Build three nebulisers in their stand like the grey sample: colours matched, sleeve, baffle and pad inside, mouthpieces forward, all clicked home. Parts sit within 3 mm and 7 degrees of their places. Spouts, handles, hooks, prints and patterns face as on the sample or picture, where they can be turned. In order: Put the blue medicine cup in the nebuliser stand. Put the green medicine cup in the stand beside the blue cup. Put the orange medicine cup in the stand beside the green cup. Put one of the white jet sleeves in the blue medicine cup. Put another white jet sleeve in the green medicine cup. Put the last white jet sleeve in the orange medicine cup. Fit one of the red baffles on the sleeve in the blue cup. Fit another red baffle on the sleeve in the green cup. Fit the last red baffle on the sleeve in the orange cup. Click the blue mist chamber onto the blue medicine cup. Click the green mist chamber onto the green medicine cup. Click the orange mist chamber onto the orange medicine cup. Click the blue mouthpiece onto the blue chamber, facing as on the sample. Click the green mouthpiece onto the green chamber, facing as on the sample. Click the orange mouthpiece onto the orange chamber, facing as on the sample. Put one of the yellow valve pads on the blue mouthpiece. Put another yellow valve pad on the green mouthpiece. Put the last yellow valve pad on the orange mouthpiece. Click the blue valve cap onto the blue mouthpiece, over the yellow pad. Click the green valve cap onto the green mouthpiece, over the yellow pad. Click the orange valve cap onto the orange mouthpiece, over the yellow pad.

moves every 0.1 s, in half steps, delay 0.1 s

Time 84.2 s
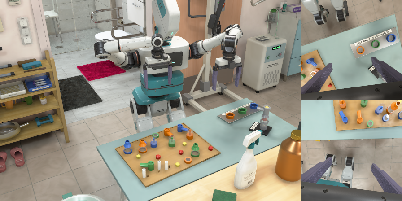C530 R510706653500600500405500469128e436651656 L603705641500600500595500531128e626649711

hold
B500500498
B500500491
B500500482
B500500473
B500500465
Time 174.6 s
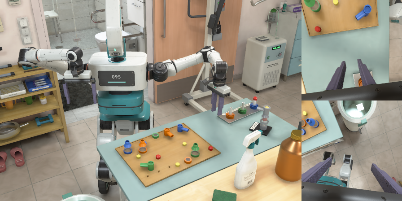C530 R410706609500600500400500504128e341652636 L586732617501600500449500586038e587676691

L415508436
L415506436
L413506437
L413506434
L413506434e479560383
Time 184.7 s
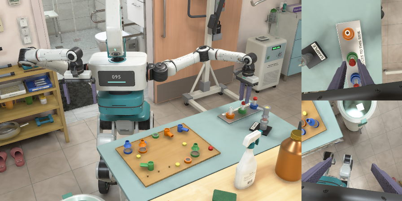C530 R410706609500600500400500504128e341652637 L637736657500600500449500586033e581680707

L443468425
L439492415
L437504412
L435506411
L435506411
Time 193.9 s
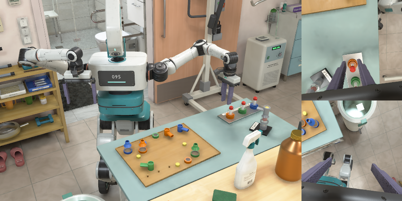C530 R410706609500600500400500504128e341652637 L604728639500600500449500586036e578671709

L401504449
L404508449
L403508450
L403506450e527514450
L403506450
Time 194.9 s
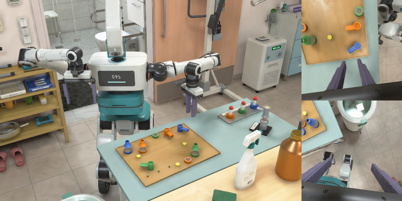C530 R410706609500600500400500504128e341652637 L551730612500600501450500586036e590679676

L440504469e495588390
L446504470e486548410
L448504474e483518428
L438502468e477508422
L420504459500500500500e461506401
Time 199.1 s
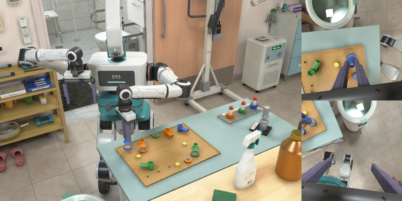C530 R410706609500600500400500504128e341652637 L469736572500600500449500586020e538682598

L568442537e562450539
L587468544e584468551
L595486549e587488556
L596496551e586508557
L596498551
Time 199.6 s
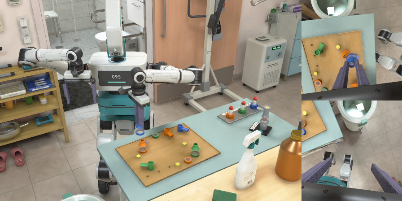C530 R410706609500600500400500504128e341652637 L488722581499600499449500586020e556671610

L597498552
L597498552
L596500551
L596500551
L599498551
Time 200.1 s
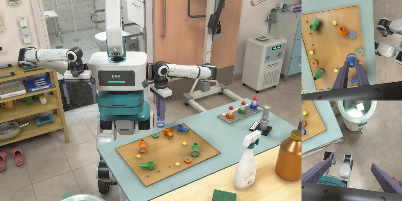C530 R410706609500600500400500504128e341652637 L514721595499600500449500586020e577677630

L592498548
L568498537
L545498523
L534500516
L531500516
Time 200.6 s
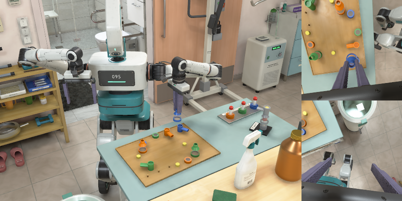C530 R410706609500600500400500504128e341652637 L535720606499600500449500586020e588685650

L531500516
L531498516e505506535
Re500506496 L525498513e506496532
L514500508e502498522
Le501498509
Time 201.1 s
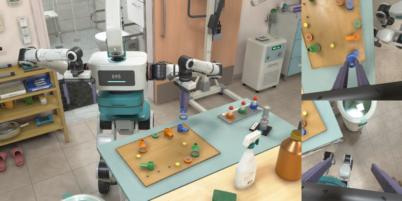C530 R410706609500600500400500504128e341652636 L543720611500600500449500586020e590687659

hold
hold
hold
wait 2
R500498500
R500494500
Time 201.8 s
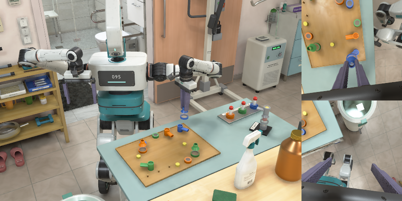C530 R410706609500600500400500504128e341652636 L544720611500600500449500586020e590686660

R500490500e500486500 L502502499e502494506
R500484500e500478500 Le501490509
R500478500e500476500 Le502488511
R500474500e500476500 Le502488511
R500470500e500470500 Le502484511
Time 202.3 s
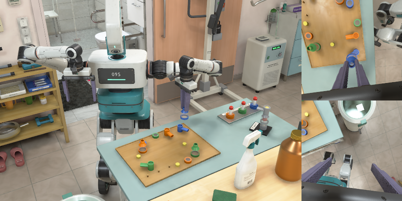C530 R410701609500600500400500504128e341648636 L544720611500600500449500586020e590684661

R500466500e500464500 Le502482511
R500464500e500462500 Le501480513
R500462500e500462500 Le501478513
R500460500e500462500 Le501476513
R500458500e500462500 Le501476513
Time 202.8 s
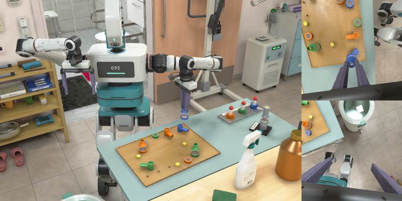C530 R410691609500600500400500504128e341639636 L544720611500600500449500586020e591679664

R500460500e502460499 Le500476512
R500460500e500460500 Le500474512
R500462500e500460500 Le500472512
R500464500e500462500 Le500472512
R500468500e499464498 Le500472512
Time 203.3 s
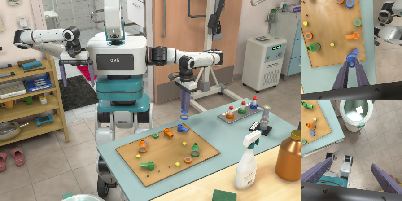C530 R410680609500600500400500504128e341627636 L544720611500600500449500586020e591671667

R500472500e499468498 Le501474509
R500476500e500474500 L498498501e500480507
R500482500e500482500 Le500486504
R500486500e500486500 L500498500
R500490500
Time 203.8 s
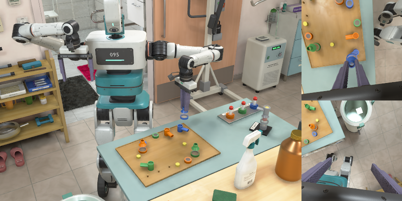C530 R410673609500600500400500504128e341619636 L544720611500600500449500586020e591665669

hold
hold
hold
L514498508
L535498518
L560498531e494540570
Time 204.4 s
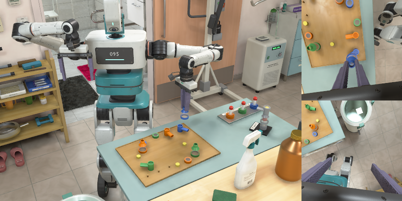C530 R410672609500600500400500504128e341618636 L545720612500600500449500586020e591665670

L579498543500500500500e488530590
L590498550e482514592
L593496550e480498588
L592496548e479482579
L592498548e478470573
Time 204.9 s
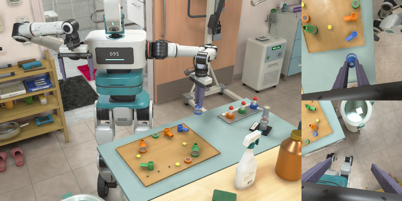C530 R410672609500600500400500504128e341619636 L567720623499600500449500586020e587672693

L592498548e477458562
L592496548e478456554
L592496548e481468541
L592496548e483488532
L591496547e488500519
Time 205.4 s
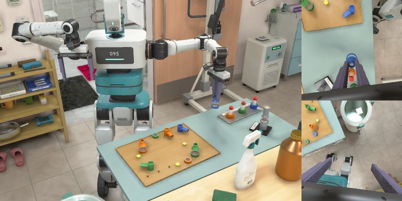C530 R410672609500600500400500504128e341619636 L593719637499600500449500586020e581662710

L591498547e491498515
L592500548e495498508
L592498548e500498500
L592498548e505498492
L592498548501500497500
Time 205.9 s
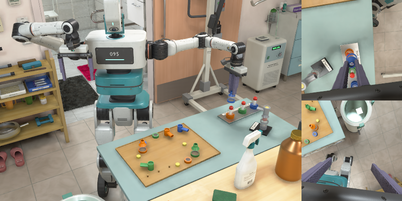C530 R410672609500600500400500504128e341618636 L618718650499600500449500586020e579662713

L591498547
L591498547
L593500546e521492463
R500500500 L592502544e524496452
L579508540e524498447
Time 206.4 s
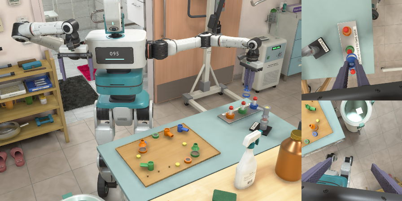C530 R410672609500600500400500504128e341618636 L644718664499600499449500586020e583659706

L562516532
L541520519
L520518506
L507510500
hold
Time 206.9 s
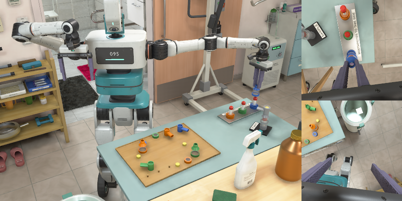C530 R410672609500600500400500504128e341618636 L659721672500600500449500586020e587659695

hold
L501506497
L500514496
L500518496
L500518500
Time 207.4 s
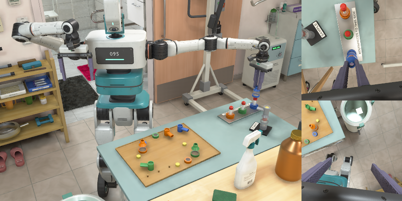C530 R410672609500600500400500504128e341618636 L659723671500600500449500586020e587659695

L500518500
L500520500
L500520500
L500518500
L500518500
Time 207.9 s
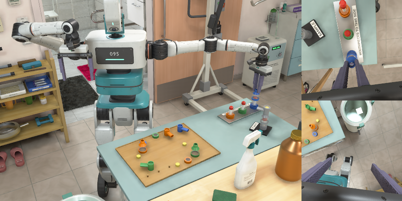C530 R410672609500600500400500504128e341618636 L659729671500600500449500586020e587661695

L500520500
L500520500
L500520500
L500522500
L500530500
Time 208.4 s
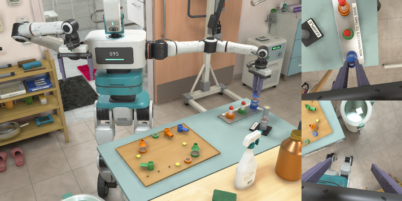C530 R409672609500600500400500504128e341618636 L659733671501600500449500586020e587663694

L500536500
L501540502
hold
L503542501
hold
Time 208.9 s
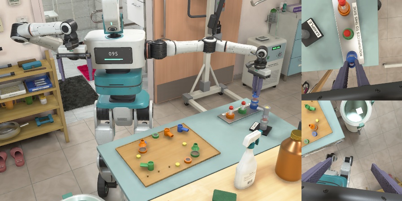C530 R408673609501600500400501504128e341618636 L658733671502600500449501586020e587663694

hold
L503522501
L503506501500500504511
L501502502499500503500
hold
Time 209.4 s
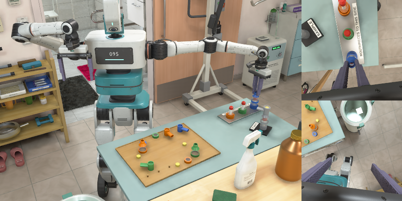C530 R410672609500600500400500504128e341619636 L659733671500600500449500586020e588662694

hold
hold
hold
hold
hold
L499482498e502504499
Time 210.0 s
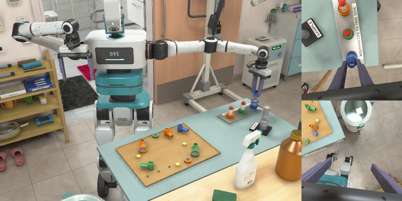C530 R410672609500600500400500504128e341618636 L659733671500600500449500586031e587662694

L494462494e498494508
L474454474e493486523
L453452452500500500504e492490529
L438470435
L431496428
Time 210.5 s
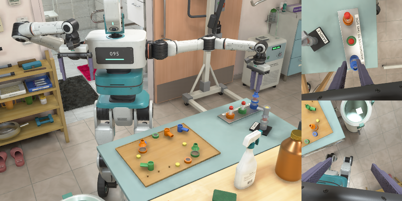C530 R410672609500600500400500504128e341618636 L652722663500600500449500586031e586660699

L426508424
L425510422
L425512422e503508493
L425512422e506508487
L426512424e509506477
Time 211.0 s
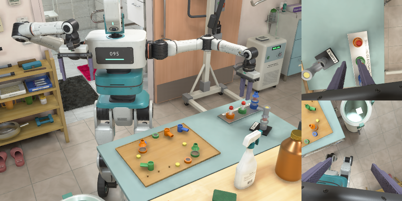C530 R410672609500600500400500504128e341618636 L631724642501600500449500586035e585661702

L427512425e510502475
L428510423e511500469
L426510424e513500464
L426510424e515498453
L427512425
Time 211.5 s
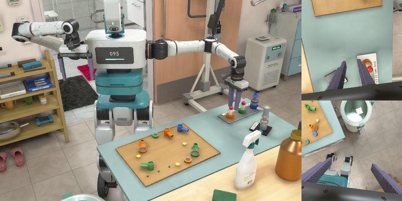C530 R410672609500600500400500504128e341618636 L610727621500600500449500586035e587662694

L428510423
L426510424
L426510424
L428510423
L426510424
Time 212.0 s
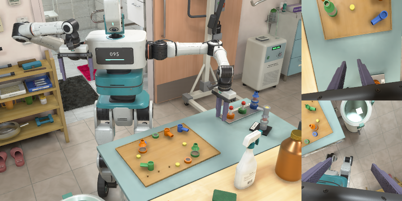C530 R410672609500600500400500504128e341619636 L589730600500600500449500586035e591660677

L426510424
L428510423
L429510424
Re500498500 L427510425e478492412
L430508426
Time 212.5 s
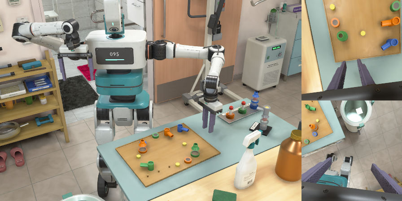C530 R410672609500600500400500504128e341619636 L569733579500600500449500586035e589660653

L437506433
L446508444
L463506460
L479504478
L489500490
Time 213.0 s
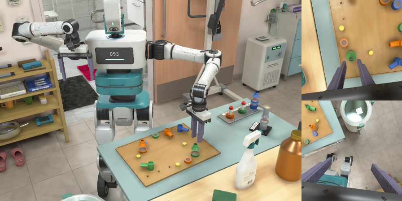C530 R410672609500600500400500504128e341618636 L554735564500600500449500586035e581659634

hold
L500500500
hold
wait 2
L502514499
L502528499
